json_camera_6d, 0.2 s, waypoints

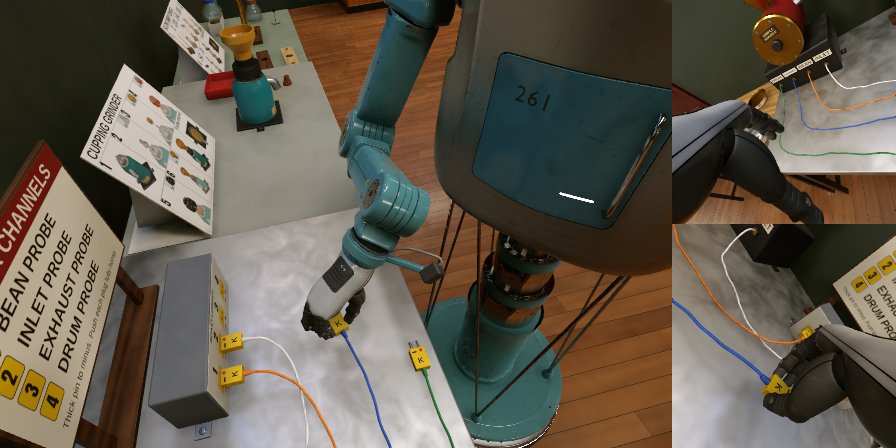R 2 155 580, 5 64 76, -85 43 -30, 19, tips 16 28 124, 21 62 125, 3 62 125. L 237 208 265, 9 69 72, 69 -56 46, 96, tips 15 12 123, 21 -106 124, 4 -106 125. Base. Camera 600, -9 -69 -72
{"right": {"position": [0.002, 0.155, 0.580], "rotation": [0.518, 0.635, -0.573, -0.854, 0.425, -0.300], "gripper": 0.019, "thumb": [0.016, 0.028, 0.124], "index": [0.021, 0.062, 0.125], "middle": [0.003, 0.062, 0.125]}, "left": {"position": [0.237, 0.208, 0.265], "rotation": [-0.718, -0.456, 0.526, 0.690, -0.561, 0.457], "gripper": 0.096, "thumb": [0.015, 0.012, 0.123], "index": [0.021, -0.106, 0.124], "middle": [0.004, -0.106, 0.125]}, "base": [0.000, 0.000, 0.000]}

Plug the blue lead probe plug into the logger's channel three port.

{"right": {"position": [-0.079, 0.134, 0.606], "rotation": [0.974, 0.155, -0.168, -0.227, 0.720, -0.656], "gripper": 0.004, "thumb": [0.018, 0.056, 0.113], "index": [0.020, 0.043, 0.118], "middle": [0.004, 0.052, 0.121]}, "left": {"position": [0.236, 0.209, 0.264], "rotation": [-0.719, -0.455, 0.526, 0.690, -0.561, 0.457], "gripper": 0.096, "thumb": [0.015, 0.012, 0.123], "index": [0.021, -0.106, 0.124], "middle": [0.004, -0.106, 0.125]}, "base": [0.000, 0.000, 0.000]}
